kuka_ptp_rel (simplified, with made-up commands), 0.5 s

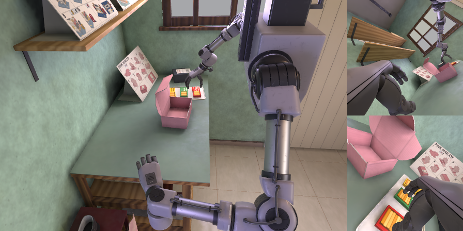R joints -45 88 85 150 -17 -72, 330 -612 881, 1 2 -100, 97 26 2, 75, tips 15 2 124, 25 92 125, 5 91 125, -15 92 122, -37 92 108. L joints -8 43 99 133 -59 -91, 418 243 972, 33 -72 -61, -25 56 -79, 51, tips 15 -14 125, 24 -80 125, 5 -80 125, -14 -81 122, -35 -81 109. Torso joints 532. Base. Camera 214 819 1653, 15 -80 -58, -99 -16 -4

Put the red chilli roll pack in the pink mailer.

R: PTP_REL {A1 1.38, A2 -2.63, A3 -2.22, A4 -7.53, A5 -0.55, A6 6.83}
R: GRIP(75.2)
L: PTP_REL {A1 -0.05, A2 0.03, A3 0.02, A4 0.04, A5 0.02, A6 -0.03}
L: GRIP(51.4)
